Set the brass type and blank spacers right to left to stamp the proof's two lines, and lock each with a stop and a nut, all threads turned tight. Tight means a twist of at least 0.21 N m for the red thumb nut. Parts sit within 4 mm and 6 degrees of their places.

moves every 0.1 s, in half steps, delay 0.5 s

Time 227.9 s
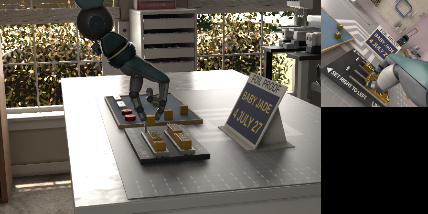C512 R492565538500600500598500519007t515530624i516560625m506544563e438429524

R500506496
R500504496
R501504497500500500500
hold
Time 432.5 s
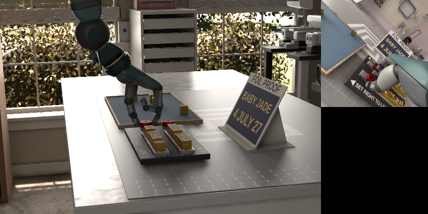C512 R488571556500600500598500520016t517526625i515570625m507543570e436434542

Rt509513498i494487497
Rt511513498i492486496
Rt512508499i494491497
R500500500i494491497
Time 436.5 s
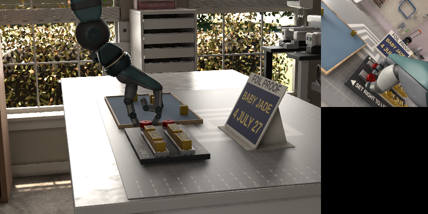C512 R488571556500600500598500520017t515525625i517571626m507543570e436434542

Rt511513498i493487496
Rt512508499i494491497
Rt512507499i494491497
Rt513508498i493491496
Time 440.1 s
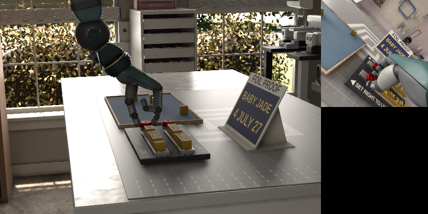C512 R488572556500600500598500520013t517527625i515568626m507543570e436434542

Rt494509499i506492499
Rt505512499i498489498
Rt511514498i493486496
Rt512509499i493490497
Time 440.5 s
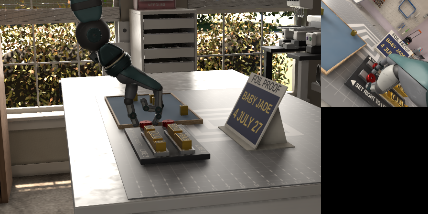C512 R488572556500600500598500520015t506526625i525569626m507543570e436434542

Rt512508499
Ri494491497
Rt512509498i493491496
Rt513510497i493491496
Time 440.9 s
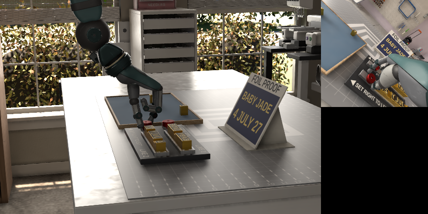C512 R488572556500600500598500520001t501536624i531559625m507543570e436434542

Rt514511496i493490496
Rt513512495i494489495
Rt512514495i494488496
Rt510515495
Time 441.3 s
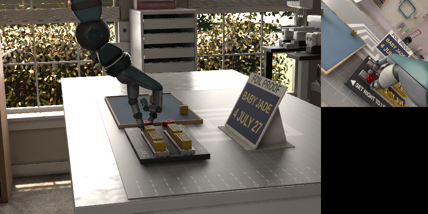C512 R488572556500600500598500520003t503534625i528561626m507543570e436434542

Rt504500500i496501500
Rt502497500i498503500
Rt502495500i499505500
Rt498496500i502504500
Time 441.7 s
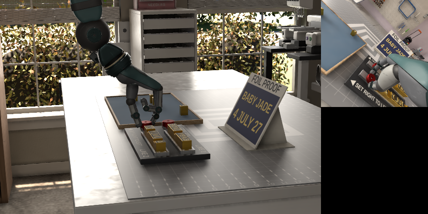C512 R488572556500600500598500520010t511530624i520565625m507543570e436434542

Rt492499500i509501500
Rt485504500i515496500
Rt484508500i516492500
Rt490509499i509492499
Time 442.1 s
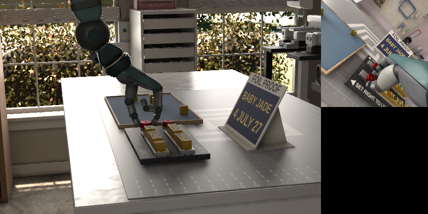C512 R488572556500600500598500520015t516526625i514569626m507543570e436434542

Rt500511499i500490499
Rt508513498i493487497
Rt511513498i492486496
Rt512508499i494491497
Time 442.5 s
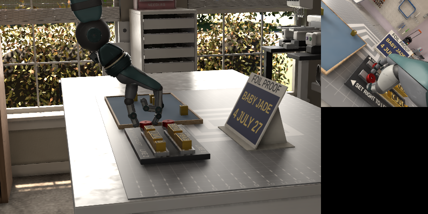C512 R488572556500600500598500520015t505526625i527569626m507543570e436434542

hold
Rt513508498i494491496
Rt513509497i493491496
Rt513510497i492490496
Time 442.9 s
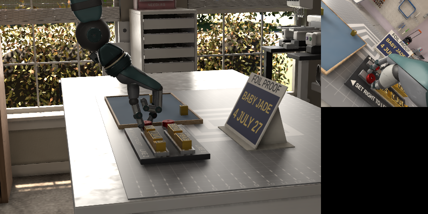C512 R488572556500600500598500520000t501536624i530560625m507543570e436434542

Rt513512496i493489496
Rt512513496i494488496
Rt511515495i496487496
Rt509515495
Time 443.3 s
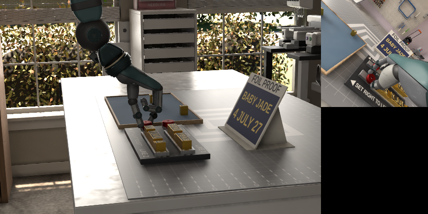C512 R488572556500600500598500520005t505533624i526562625m507543570e436434542

Rt503499500i498502500
Rt502495500i499505500
Rt500496500i500505500
Rt494497499i505503499
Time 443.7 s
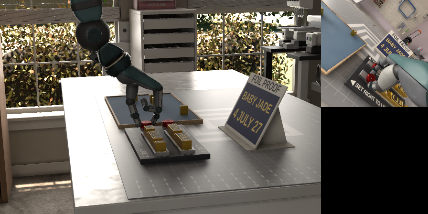C512 R488572556500600500598500520010t513529625i518565626m507543570e436434542

Rt487502500i512498500
Rt483506500i516494500
Rt487509500i512492500
Rt496510499i504491499
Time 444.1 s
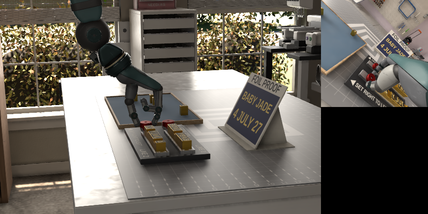C512 R488572556500600500598500520015t517526625i515569626m507543570e436434542

Rt506513499i496488498
Rt511514498i493486496
Rt512508499i494490497
Ri494491497
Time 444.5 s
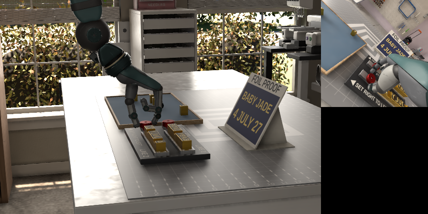C512 R488572556500600500598500520012t502528625i529567626m507543570e436434542

Rt512508499i493491497
Rt512509498i493491496
Rt513510497i493490496
Rt513511496i493490496
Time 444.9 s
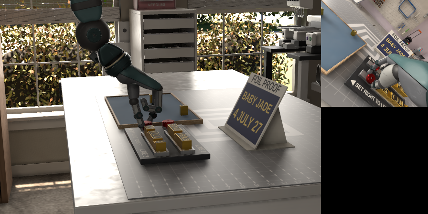C512 R488572556500600500598500520000t501536624i530559625m507543570e436434542

Rt513513495i494488495
Rt512514495i495487495
Rt510515495
Rt504499500i497501500
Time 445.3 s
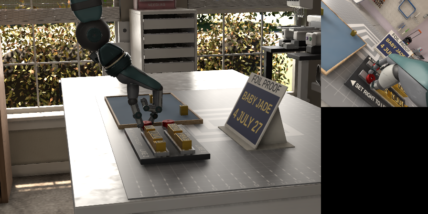C512 R488572556500600500598500520006t505532625i525563626m507543570e436434542

Rt502497499i499504500
Rt501496499i499505500
Rt497497500i504503500
Rt489499500i510500500
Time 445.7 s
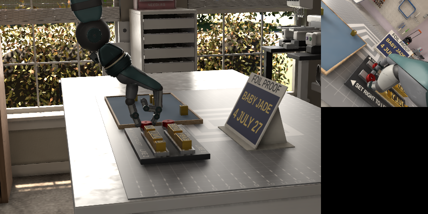C512 R488572556500600500598500520011t515529625i515566625m507543570e436434542

Rt484504500i515496500
Rt484508500i514493500
Rt492509500i508492500
Rt502512499i499489498
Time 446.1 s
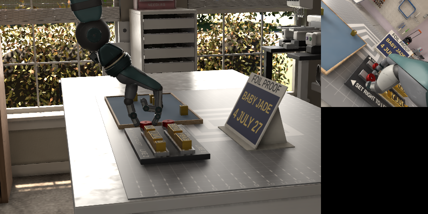C512 R488572556500600500598500520016t517526624i514570625m507543570e436434542

Rt510514499i493486497
Rt511513498i492487496
Rt512508499i494491497
hold
